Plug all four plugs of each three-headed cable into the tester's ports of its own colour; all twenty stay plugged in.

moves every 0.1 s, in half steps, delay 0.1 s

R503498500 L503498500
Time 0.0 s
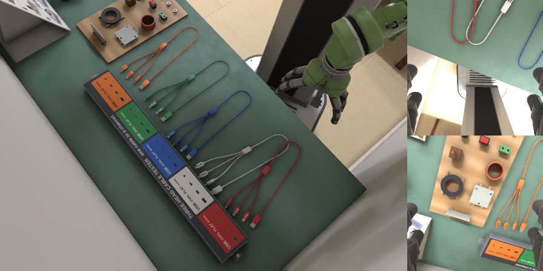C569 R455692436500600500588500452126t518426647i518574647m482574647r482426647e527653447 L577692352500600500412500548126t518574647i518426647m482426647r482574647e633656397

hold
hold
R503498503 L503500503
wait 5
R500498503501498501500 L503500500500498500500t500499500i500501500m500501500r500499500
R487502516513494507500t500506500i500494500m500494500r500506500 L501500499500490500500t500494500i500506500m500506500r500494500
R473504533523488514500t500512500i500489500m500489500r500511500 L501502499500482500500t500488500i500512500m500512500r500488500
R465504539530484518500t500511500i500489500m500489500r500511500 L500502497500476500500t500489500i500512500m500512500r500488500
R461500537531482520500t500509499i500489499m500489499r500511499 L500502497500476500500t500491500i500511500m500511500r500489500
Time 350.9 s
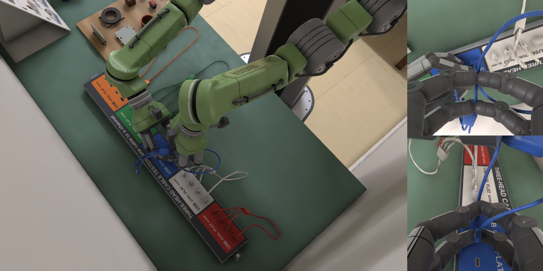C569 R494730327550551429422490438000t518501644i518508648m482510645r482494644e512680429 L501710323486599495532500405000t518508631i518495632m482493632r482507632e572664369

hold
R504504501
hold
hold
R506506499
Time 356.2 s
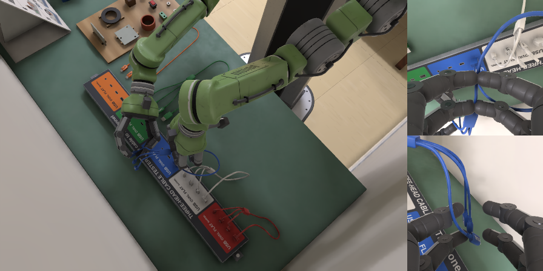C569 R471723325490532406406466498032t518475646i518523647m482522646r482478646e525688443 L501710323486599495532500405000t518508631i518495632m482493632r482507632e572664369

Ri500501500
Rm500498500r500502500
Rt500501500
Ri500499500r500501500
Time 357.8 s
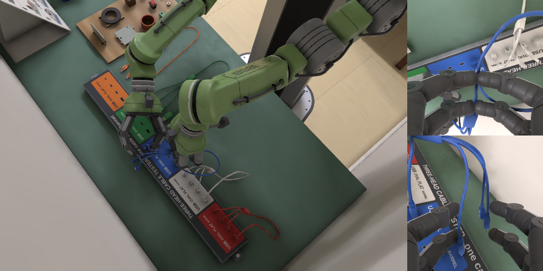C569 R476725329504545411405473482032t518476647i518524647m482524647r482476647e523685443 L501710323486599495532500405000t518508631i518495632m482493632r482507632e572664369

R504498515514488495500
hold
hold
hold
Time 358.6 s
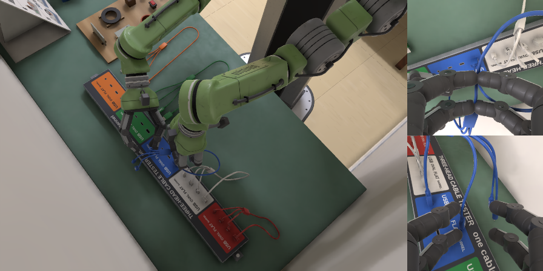C569 R477725332512551415406478473032t518476647i518524647m482524647r482476647e521683441 L501710323486599495532500405000t518508631i518495632m482493632r482507632e572664369

hold
R503498502500500497500
R514502501491502488500
R526504499482502477500
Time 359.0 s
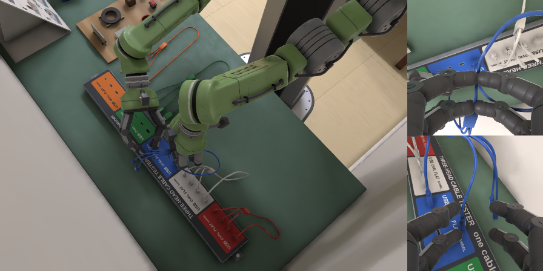C569 R477725332513549414405480474032t518476647i518524647m482524647r482476647e521684442 L501710323486599495532500405000t518508631i518495632m482493632r482507632e572664369

R525510489482502477500
R515512479486500482500
R509508482492500491500
hold
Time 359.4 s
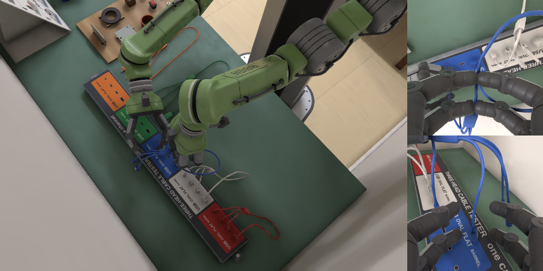C569 R481727328518538409403490476032t518476647i518524647m482524647r482476647e521685441 L501710323486599495532500405000t518508631i518495632m482493632r482507632e572664369

hold
R503498502
hold
hold
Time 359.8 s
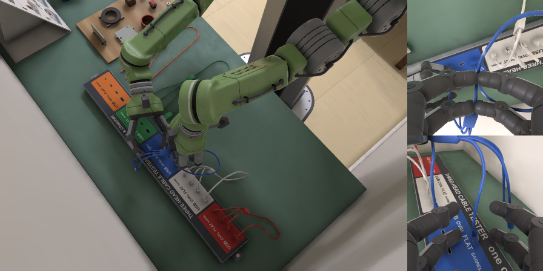C569 R481727328518538409403490476032t518476647i518524647m482524647r482476647e521686441 L501710323486599495532500405000t518508631i518495632m482493632r482507632e572664369

hold
Rt500506500i500494500m500495500r500505500
hold
Rt500506500i500494500m500495500r500505500
Rt500506500i500494500m500495500r500505500
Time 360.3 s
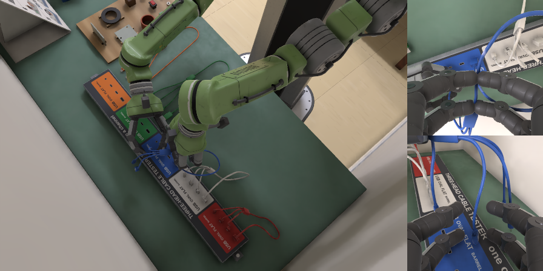C569 R481727328518538409403490476022t518482647i518519647m482520647r482480647e521686441 L501710323486599495532500405000t518508631i518495632m482493632r482507632e572664369

Rt500506500i500494500m500495500r500505500
Rt500506500i500494500m500495500r500505500
Rt500506500i500494500m500495500r500505500
Rt500506500i500494500m500495500r500505500
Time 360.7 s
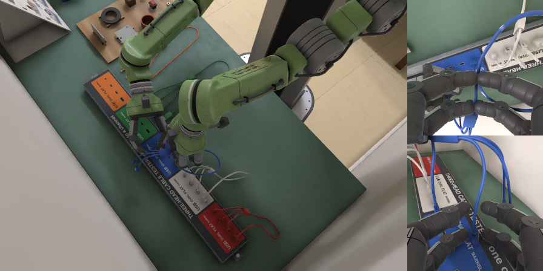C569 R481727328518538409403490476008t518489647i518513647m482514647r482486647e521686441 L501710323486599495532500405000t518508631i518495632m482493632r482507632e572664369

Rt500506500i500494500m500495500r500505500
Rt500505500i500494500m500495500r500505500
Ri500495500m500495500r500505500
Rt500505497i500492496m500493497r500507497
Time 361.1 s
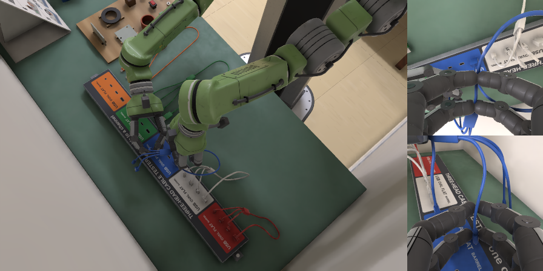C569 R481727328518538409403490476000t518494648i518508648m482510648r482490647e521686441 L501710323486599495532500405000t518508631i518495632m482493632r482507632e572664369

Rt500511495i500485492m500485493r500514493
Rt500504498i500494497m500495497r500505497
hold
hold
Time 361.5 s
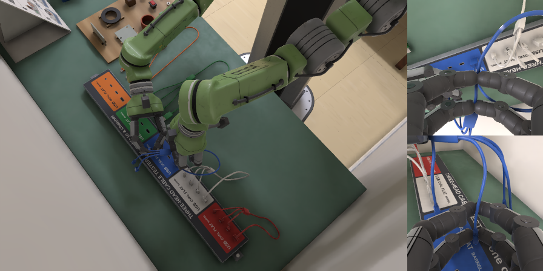C569 R481727328518538409403490476000t518495647i518507647m482510647r482491646e521686441 L501710323486599495532500405000t518508631i518495632m482493632r482507632e572664369

Rt500503498i500495497
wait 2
Rt500503498i500496498
hold
Rt500493500i500505500m500496500r500503501
Rm500495500r500504501
Rm500493500r500506501
Rt500499501i500502501m500491498r500507499
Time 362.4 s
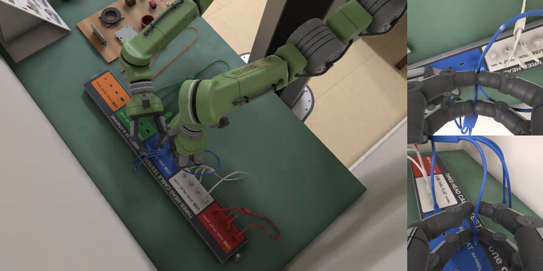C569 R481727328518538409403490476006t518489646i518511646m482510648r482490648e521686441 L501710323486599495532500405000t518508631i518495632m482493632r482507632e572664369

Rm500489496r500509497
Rm500488493r500510494
hold
hold
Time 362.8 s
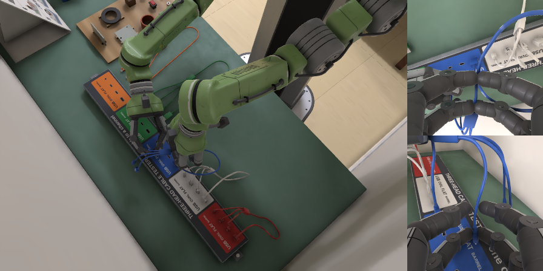C569 R481727328518538409403490476007t518489647i518512647m482509648r482491648e521686441 L501710323486599495532500405000t518508631i518495632m482493632r482507632e572664369

Rm500499499r500502498
Rm500498498r500504497
Rm500497498r500505497
Rm500495498r500507497
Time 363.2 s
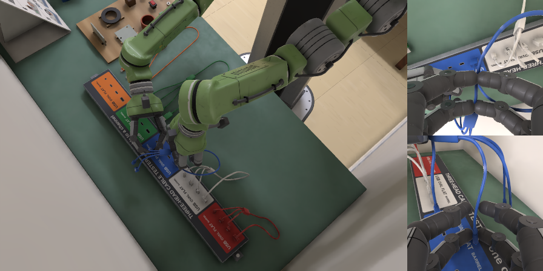C569 R481727328518538409403490476007t518489647i518512647m482510647r482490646e521686441 L501710323486599495532500405000t518508631i518495632m482493632r482507632e572664369

Rm500493497r500508497
Rt500506500i500494500m500499500r500499501
Rm500499500
Rt500506499i500494499r500499500
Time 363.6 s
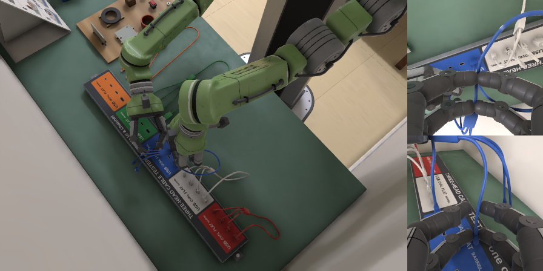C569 R481727328518538409403490476002t518492647i518510647m482511647r482490647e521686441 L501710323486599495532500405000t518508631i518495632m482493632r482507632e572664369

Rt500504498i500493497m500492497r500508497
Rt500517489i500475484m500473485r500528485
Rt500514491i500478487m500476487r500524487
Rt500507496i500489494m500487494r500513494
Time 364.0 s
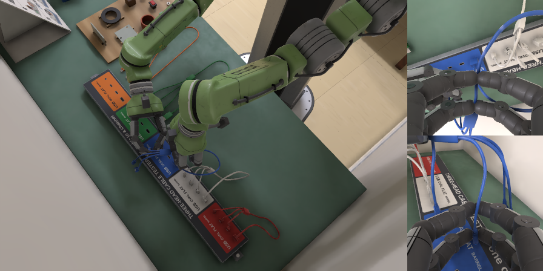C569 R481727328518538409403490476000t518496646i518506646m482509646r482492646e521686441 L501710323486599495532500405000t518508631i518495632m482493632r482507632e572664369

Rt500500499i500498499m500495498r500504498
Ri500499499m500495498
R504494501501494498500t500500499r500505498
R510488500502482497500
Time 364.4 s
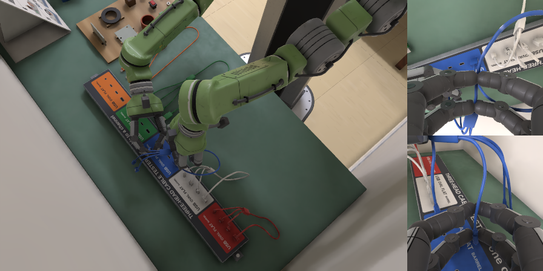C569 R481727328519538409403490476000t518494645i518507646m482509646r482490646e520685440 L501710323486599495532500405000t518508631i518495632m482493632r482507632e572664369

R516484499504470495500
R522488497505466496500
R526494495505466496500
R531498495505466496500
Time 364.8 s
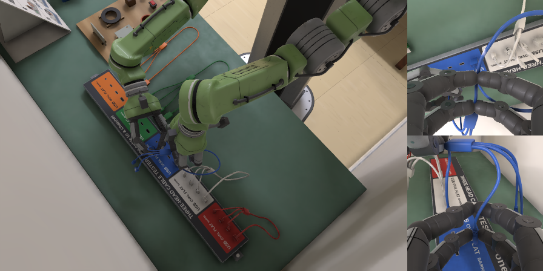C569 R485725328537540416410494457000t518493645i518507646m482509646r482490646e513682434 L501710323486599495532500405000t518508631i518495632m482493632r482507632e572664369

R532500496505466496500t500502500
R534504495505468496500
R528506496505476496500i500497499
R517504500
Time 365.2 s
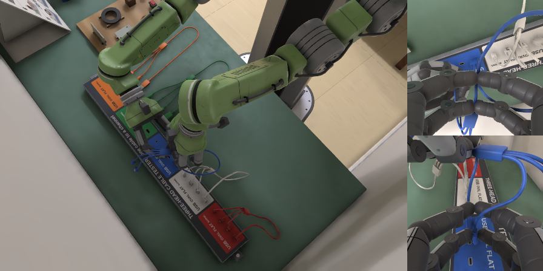C569 R492726327556541428422498438000t518493646i518507646m482510646r482490646e507677426 L501710323486599495532500405000t518508631i518495632m482493632r482507632e572664369

R509500502500496500500
R503498502t500503499
hold
hold
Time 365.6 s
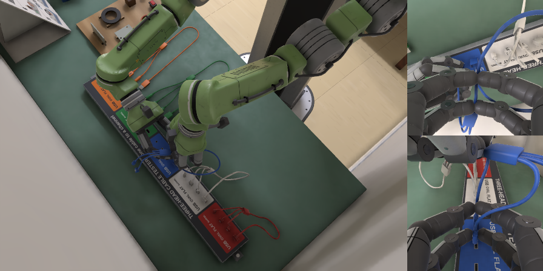C569 R493727327559541430424499435000t518494646i518507646m482510646r482490646e506677425 L501710323486599495532500405000t518508631i518495632m482493632r482507632e572664369

hold
R502500501504496505500
R502502501505492511500
hold
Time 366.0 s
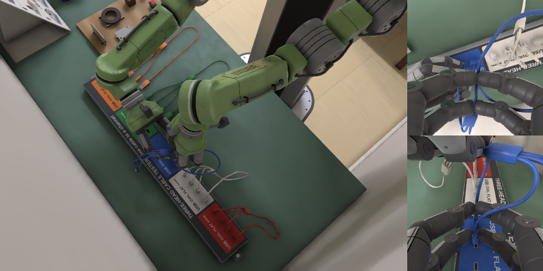C569 R493727327559543432425498434000t518494646i518507646m482510646r482490646e506676424 L501710323486599495532500405000t518508631i518495632m482493632r482507632e572664369

R502500501502498504500
hold
hold
hold
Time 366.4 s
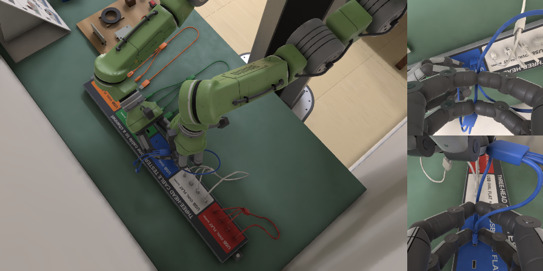C569 R493727327559546433426497433000t518494646i518507646m482510646r482490646e506676424 L501710323486599495532500405000t518508631i518495632m482493632r482507632e572664369

hold
R503500502
hold
R502502501
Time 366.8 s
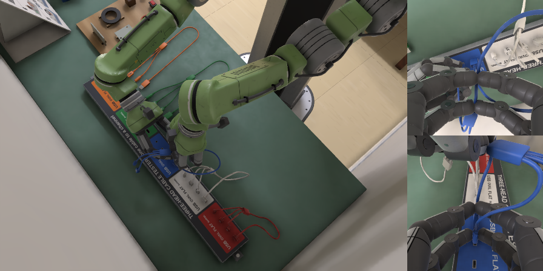C569 R493728327559546433426497433000t518494646i518507646m482510646r482490646e506676424 L501710323486599495532500405000t518508631i518495632m482493632r482507632e572664369

R502502501
R503502502
R503502502
hold
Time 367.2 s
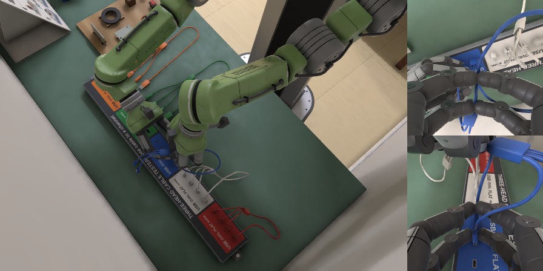C569 R493728327559546433426497433000t518494646i518507646m482510646r482490646e506676424 L501710323486599495532500405000t518508631i518495632m482493632r482507632e572664369

hold
hold
Rt500495501i500504501m500497500r500503500
Rm500496500r500504500
Rm500494500r500506501
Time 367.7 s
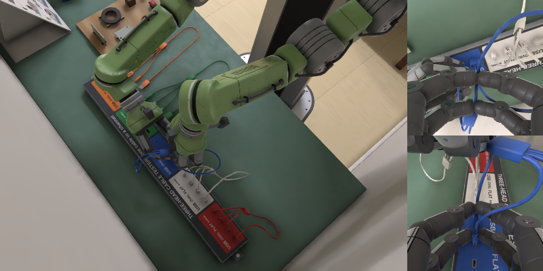C569 R493728327559546433426497433000t518492646i518508646m482510647r482490647e506676424 L501710323486599495532500405000t518508631i518495632m482493632r482507632e572664369

Rm500492498r500508499
Rm500490497r500509498
Rm500488495r500509496
hold
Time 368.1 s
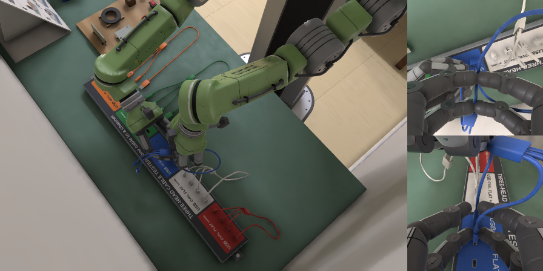C569 R493728327559546433426497433006t518489647i518511647m482510648r482491649e506676424 L501710323486599495532500405000t518508631i518495632m482493632r482507632e572664369

hold
hold
Rt500505500i500495500m500496499r500504499
hold
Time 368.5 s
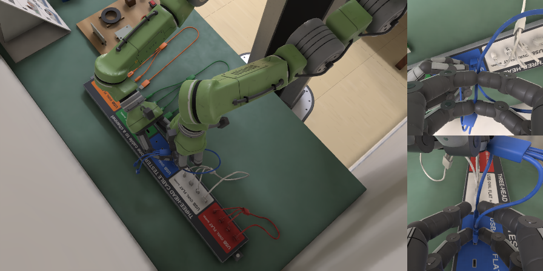C569 R493728327559546433426497433006t518489647i518511647m482509648r482491648e506676424 L501710323486599495532500405000t518508631i518495632m482493632r482507632e572664369

Rt500505500i500495500
Rt500504498i500493497m500488495r500512495
Rt500518489i500474484m500468481r500532481
Rt501524484i500466475m500460472r500540472
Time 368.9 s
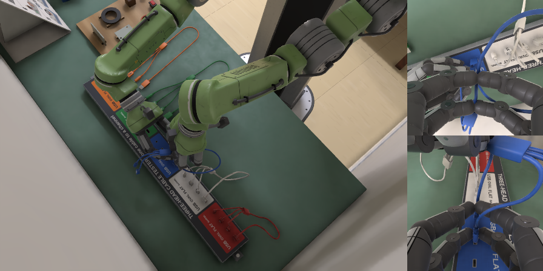C569 R493728327559546433426497433000t518494647i518506647m482510648r482491648e506676424 L501710323486599495532500405000t518508631i518495632m482493632r482507632e572664369

Rt500517490i500475485m500468481r500532481
Rt500509495i500485492m500478489r500522489
Rt500501499i500496498m500487495r500512495
Rt500498500i500500499m500491497r500509497
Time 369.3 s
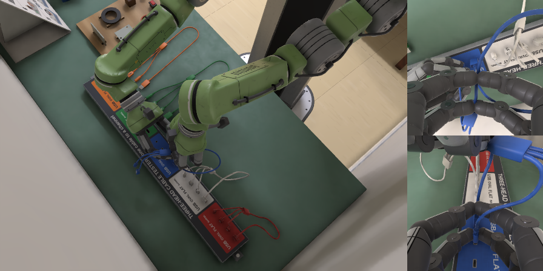C569 R493728327559546433426497433000t518495645i518505646m482509648r482492648e506676424 L501710323486599495532500405000t518508631i518495632m482493632r482507632e572664369

R502500501t500499499i500500499
R502502501r500509496
hold
R503504502t500517490i500476485m500467480r500533480
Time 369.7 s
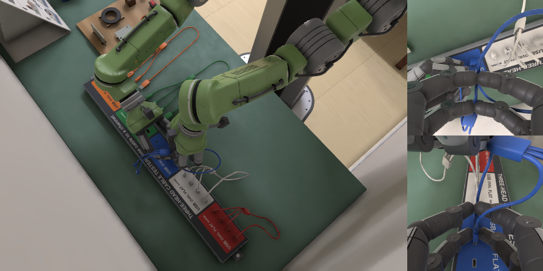C569 R493728327559546433426497433000t518492645i518506645m482510648r482491648e506676424 L501710323486599495532500405000t518508631i518495632m482493632r482507632e572664369

R504506501t500532477i500458464m500450457r500550457
Rt500535471i500455454m500446445r500554445
Rt500529478i500461465m500450456r500550456
Rt501522484i500467474m500456466r500544466
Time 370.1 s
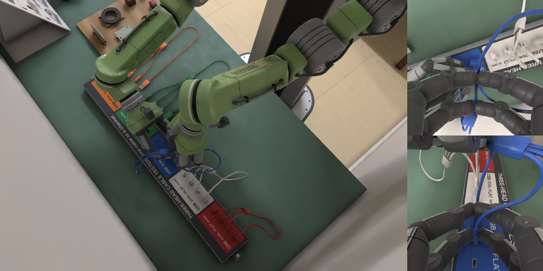C569 R493729327559546433426496433000t518496643i518504643m482508647r482493647e506676424 L501710323486599495532500405000t518508631i518495632m482493632r482507632e572664369

Rt501516489i500475482m500463475r500538475
R503504502t501510493i500483489m500470483r500530482
R503506502t500503497i500492496m500479490r500521490
R503510502t500497501i500502502m500489496r500512496
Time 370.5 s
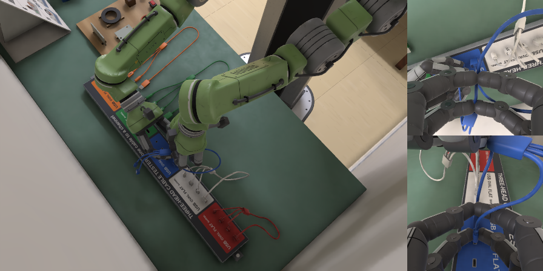C569 R493729327559546433426496433000t519494643i518504643m482509647r482492647e506676424 L501710323486599495532500405000t518508631i518495632m482493632r482507632e572664369

R505514504t500495502i500506503m500492497r500509497
R506516502
R506514502t500506497i500492495m500480490r500520490
R504510501t500525485i500467476m500457470r500542470
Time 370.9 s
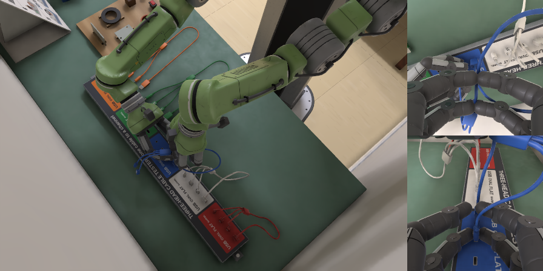C569 R493731327559546433426496433002t519490644i518508645m482510648r482492648e505677424 L501710323486599495532500405000t518508631i518495632m482493632r482507632e572664369

Rt500537471i500453453m500445445r500554444
Ri500457456m500445444r500554443
Rt500528479i500462466m500449454r500550454
Rt500521484i500468475m500454464r500545464
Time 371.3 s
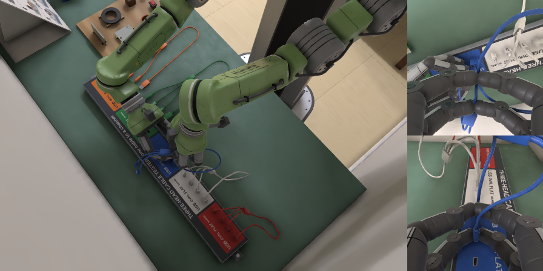C569 R493731327559545433426496433000t519496641i518504642m482509647r482493647e505677423 L501710323486599495532500405000t518508631i518495632m482493632r482507632e572664369

Rt500516489i500475482m500460473r500539473
Rt500509494i500483490m500467481r500532481
Rt500503498i500492496m500476488r500523488
Rt500497501i500502501m500485494r500514494
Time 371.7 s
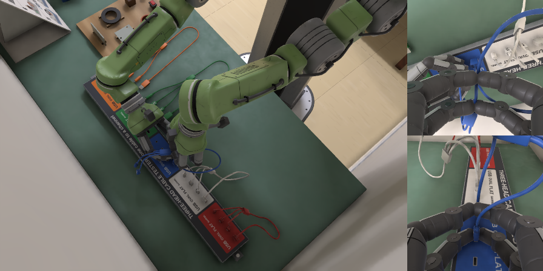C569 R493731327559545433426496433000t519493642i518504642m482509647r482493647e505677423 L501710323486599495532500405000t518508631i518495632m482493632r482507632e572664369

Rt500494502i500507504m500491497r500508497
hold
Rt500498501i500503502
Rt500512495i500484491m500474486r500524487
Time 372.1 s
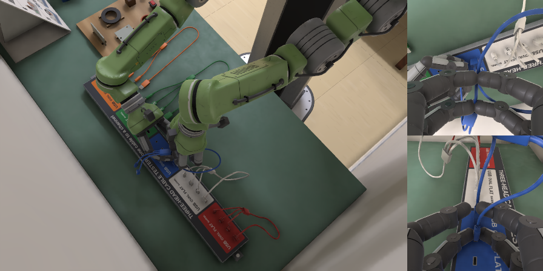C569 R493731327559545433426496433006t519488644i518510645m482510648r482492647e505677424 L501710323486599495532500405000t518508631i518495632m482493632r482507632e572664369

R505506504t500530483i500461471m500454465r500545466
Rt500539469i500452449m500443439r500555440
Rt500535471i500456453r500555440
Rt500533471
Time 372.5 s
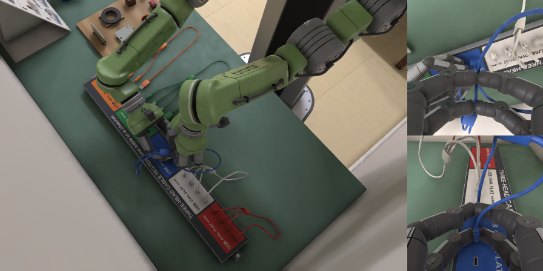C569 R493731327559545433426496433000t519496641i518504642m482509647r482494646e506677424 L501710323486599495532500405000t518508631i518495632m482493632r482507632e572664369

R502504501t500528477i500460462m500447450r500551451
R500500500t500522482i500465470m500451459r500547460
Rt500517487i500472478m500456468r500542469
R500498500t499511492i500479486m500463477r500535477
Rt499505496i500488493m500471484r500527485
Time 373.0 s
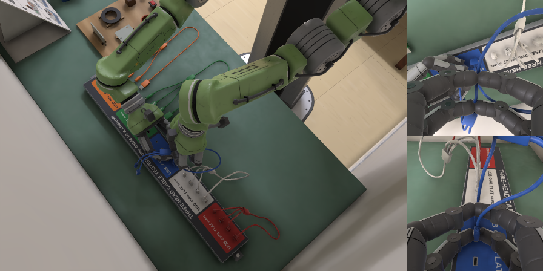C569 R493731327559546433426497433000t519495640i518504641m482509647r482493647e505677423 L501710323486599495532500405000t518508631i518495632m482493632r482507632e572664369

Rt499500500i500497499m500480491r500518491
R502500501t500494503i500506504m500490496r500509497
Rt500490505i500513506m500505500r500492500
R502500501t500492504i500511505m500507500r500487499
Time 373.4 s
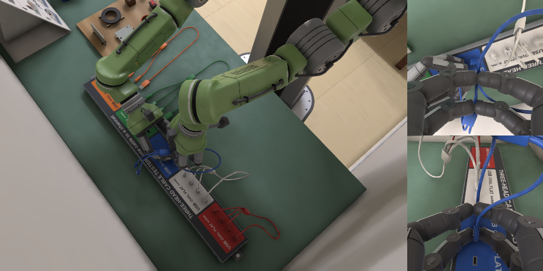C569 R493731327559546433426497433005t518488643i518509645m482511648r482491647e505677424 L501710323486599495532500405000t518508631i518495632m482493632r482507632e572664369

Rt500496502i500506502m500508499r500488498
Rt500501501m500505500r500486499
Ri500499500m500501500r500489501
Rt500502501i500498500m500497501r500494504
